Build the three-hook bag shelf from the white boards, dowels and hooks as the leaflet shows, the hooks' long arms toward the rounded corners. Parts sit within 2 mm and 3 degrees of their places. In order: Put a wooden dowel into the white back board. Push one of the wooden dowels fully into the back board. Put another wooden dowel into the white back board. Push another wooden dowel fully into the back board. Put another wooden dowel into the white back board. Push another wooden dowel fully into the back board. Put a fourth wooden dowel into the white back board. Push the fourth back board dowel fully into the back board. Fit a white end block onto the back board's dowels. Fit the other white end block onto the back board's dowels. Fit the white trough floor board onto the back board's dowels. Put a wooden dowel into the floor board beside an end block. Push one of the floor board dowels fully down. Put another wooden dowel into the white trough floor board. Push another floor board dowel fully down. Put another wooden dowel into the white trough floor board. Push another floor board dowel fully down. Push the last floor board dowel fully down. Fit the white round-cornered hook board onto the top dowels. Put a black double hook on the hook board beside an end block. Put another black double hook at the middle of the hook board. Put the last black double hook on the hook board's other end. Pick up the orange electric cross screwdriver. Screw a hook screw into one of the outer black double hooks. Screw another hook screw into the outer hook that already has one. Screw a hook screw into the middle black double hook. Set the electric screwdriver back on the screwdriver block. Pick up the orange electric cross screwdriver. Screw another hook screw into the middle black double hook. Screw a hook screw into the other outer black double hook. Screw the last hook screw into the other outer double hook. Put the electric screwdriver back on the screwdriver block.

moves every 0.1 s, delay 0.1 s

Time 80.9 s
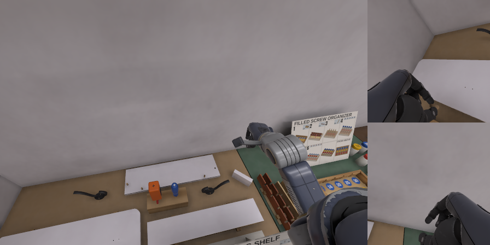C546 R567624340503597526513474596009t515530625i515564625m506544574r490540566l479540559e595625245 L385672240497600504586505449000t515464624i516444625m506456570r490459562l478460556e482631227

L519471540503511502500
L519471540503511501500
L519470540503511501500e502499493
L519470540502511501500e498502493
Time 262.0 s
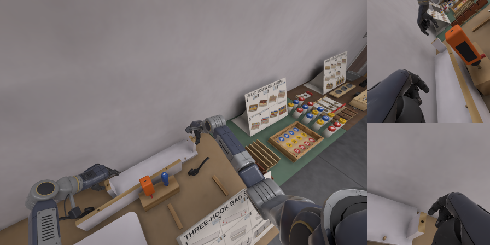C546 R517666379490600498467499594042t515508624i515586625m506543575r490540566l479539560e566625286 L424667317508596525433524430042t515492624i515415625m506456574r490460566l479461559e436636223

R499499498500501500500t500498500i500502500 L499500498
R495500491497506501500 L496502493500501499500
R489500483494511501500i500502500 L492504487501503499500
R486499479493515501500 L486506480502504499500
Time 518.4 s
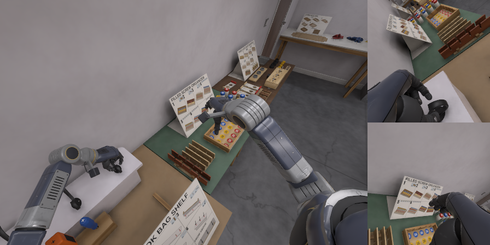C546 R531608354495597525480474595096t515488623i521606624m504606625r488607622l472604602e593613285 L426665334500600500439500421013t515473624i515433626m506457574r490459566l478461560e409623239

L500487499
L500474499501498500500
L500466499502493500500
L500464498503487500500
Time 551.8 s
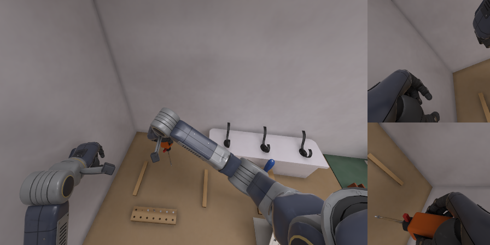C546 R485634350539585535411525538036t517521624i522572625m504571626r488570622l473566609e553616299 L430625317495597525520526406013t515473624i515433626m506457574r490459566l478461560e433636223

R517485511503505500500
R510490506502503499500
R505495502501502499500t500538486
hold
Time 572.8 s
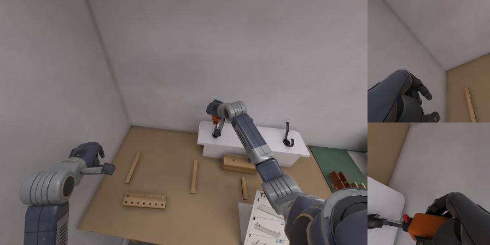C546 R547641396540577550420502560036t516520624i522570625m504570625r487569622l473566609e577621288 L430625317494597525520526406013t515473624i515433626m506457574r490459566l478461560e433636223

Rt503540486i499479493r501494498
hold
R500498500
R500495500
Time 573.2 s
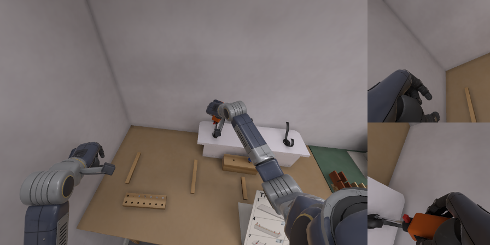C546 R547641396540577550420503560036t516520625i522570625m504570625r488569622l473566609e577621288 L430625317494597525520526406013t515473624i515433626m506457574r490459566l478461560e433636223

R500491500
R500488499
R500489498
R500493498
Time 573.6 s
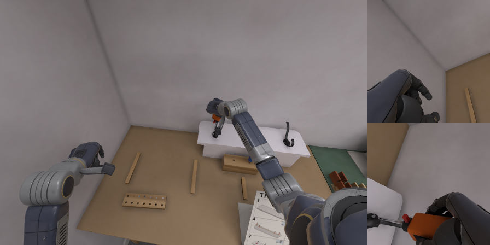C546 R547639395540577550420503560036t516520625i522570625m504570625r488568622l473566609e577620288 L430625317494597525520526405013t515473624i515433626m506457574r490459566l478461560e433636222

hold
hold
hold
R499498496
R498497494500499500500
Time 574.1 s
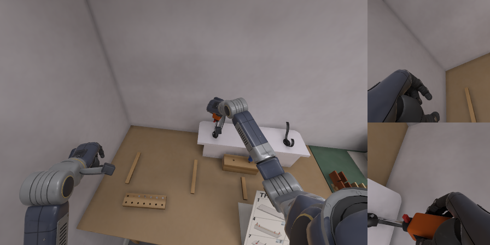C546 R547638396540577550420502560036t516520625i522570625m504570625r488568622l473565609e577620288 L430625317494597525520526405013t515473624i515433626m506457574r490459566l478461560e433636223

Re504499500
hold
hold
hold
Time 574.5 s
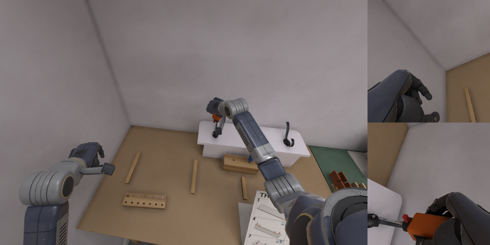C546 R546637394539577550419502559036t516520625i522570625m504570625r488568622l473565609e578620288 L430625317494597525520526405013t515473624i515433626m506457574r490459566l478461560e433636223

R496497493504500498500
R492497487507500495500
R490501483509500494500
R490504483510500494500
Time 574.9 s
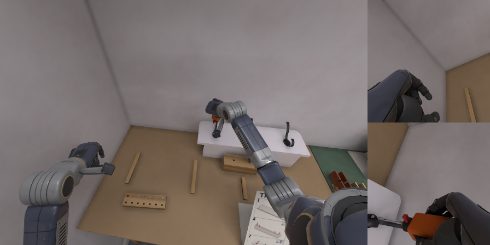C546 R545637392542573554419502559036t516520625i522570625m504570625r488568622l473565609e577622284 L430625317494597525520526405013t515473624i515433626m506457574r490459566l478461560e432636222

R493503488506500496500t501540485
R497500495502500498500
hold
hold
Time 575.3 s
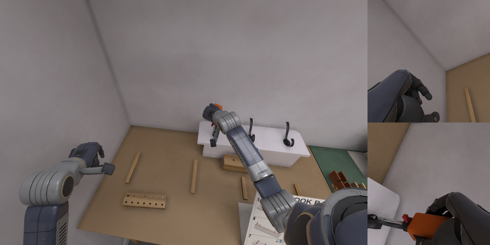C546 R543638388546565561420501559036t516520625i522570625m504570625r488568622l473565609e575627278 L430625317495597525520526406013t515473624i515433626m506457574r490459566l478461560e433636223

hold
hold
R500497498
R500497498
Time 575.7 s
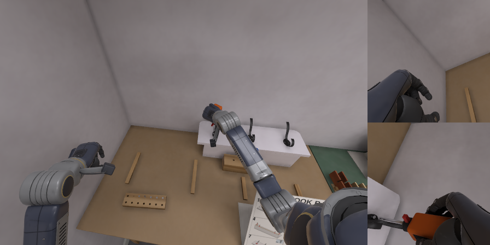C546 R542638388546565561420501559036t516520625i522570625m504570625r488568622l473565609e575627278 L430625317494597525520526405013t515473624i515433626m506457574r490459566l478461560e433636223

hold
hold
hold
R501502498
R501505498
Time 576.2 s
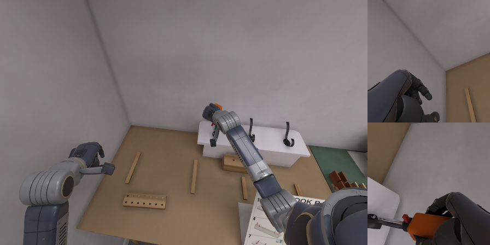C546 R542638388546565561420501559036t516520625i522570625m504570625r488568622l473565609e575627278 L430625317494597525520526405013t515473624i515433626m506457574r490459566l478461560e433636223

R501506499t500539485r500495499
R501504499
hold
hold
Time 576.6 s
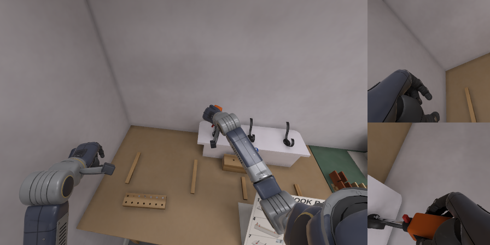C546 R543641389546565561420501559036t516520624i522570625m504571625r487568622l473565609e575628277 L430625317494597525520526405013t515473624i515433626m506457574r490459566l478461560e433636223

hold
R499499498
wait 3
R500500499
R500501499
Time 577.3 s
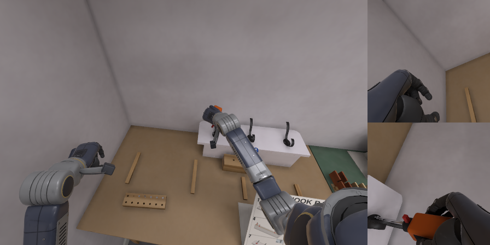C546 R543641388546565561420501559036t516520624i522570625m504571625r487568622l473566609e574628277 L430625317494597525520526405013t515473624i515433626m506457574r490459566l478461560e433636223

R500501499
hold
R500501498
hold
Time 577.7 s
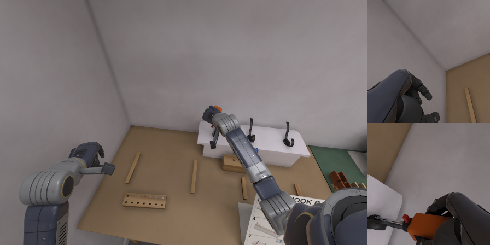C546 R543642389546565561419501559036t515520624i522570625m504571625r487568622l473566609e574628277 L430625317494597525520526406013t515473624i515433626m506457574r490459566l478461560e433636223

hold
hold
hold
hold
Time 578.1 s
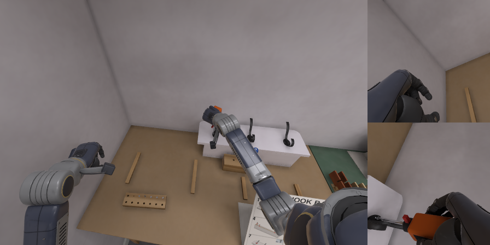C546 R543642389546565561419501559036t515520624i522570625m504571625r487569622l473566609e574628277 L430625317495597525520526406013t515473624i515433626m506457574r490459566l478461560e433636223

hold
hold
hold
R500498499
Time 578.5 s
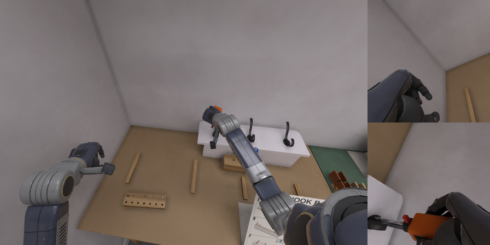C546 R543642389546565561420501559036t515520624i522570625m504571625r487569622l473566609e574628277 L430625317495597525520526406013t515473624i515433626m506457574r490459566l478461560e433636223

R500494499
R500490498
R499486497
R499486496
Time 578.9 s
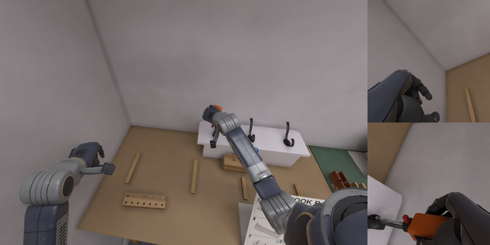C546 R543640388546565561420501559036t515520624i522570625m504571625r487569622l473566609e574627277 L430625317494597525520526405013t515473624i515433626m506457574r490459566l478461560e432636223

R499490497
hold
hold
hold
hold
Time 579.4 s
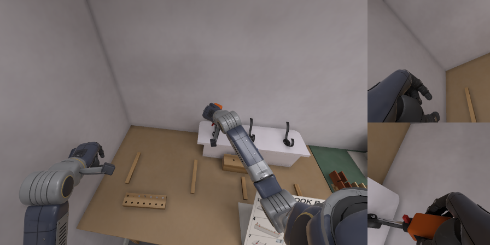C546 R542637388546565561420501559036t515520624i522570625m504571625r487569622l473566609e575627278 L430625317494597525520526406013t515473624i515433626m506457574r490459566l478461560e433636223

hold
R500498499
hold
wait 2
R504498506495501503500
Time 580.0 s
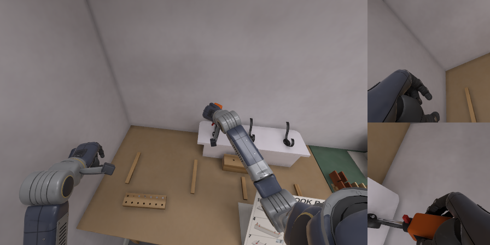C546 R542637388546565561420501559036t515520624i522570625m504571625r487569622l473566609e575627278 L430625317494597525520526405013t515473624i515433626m506457574r490459566l478461560e433636223

R509497514491501506500
R510497515491500507500
R508499511492500506500
R504498505
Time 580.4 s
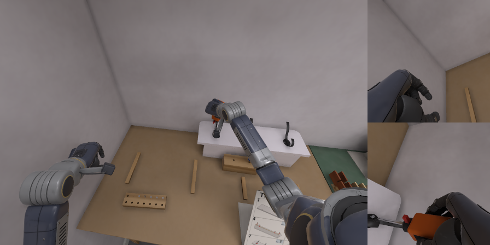C546 R546637393541575552420502560036t515520624i522570625m504571625r487569622l473566609e577622285 L430625317494597525520526405013t515473624i515433626m506457574r490459566l478461560e433636223

R501497500499500501500
Rt501539486r501494498
hold
hold
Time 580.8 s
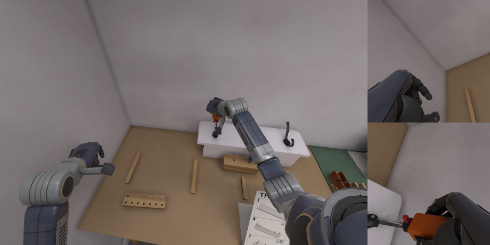C546 R546637394539577550420502560036t515520624i522570625m504571625r487568622l473566609e578620288 L430625317494597525520526406013t515473624i515433626m506457574r490459566l478461560e433636223

hold
R498497495502500500500
R496495490505500499500
R495498484509501497500
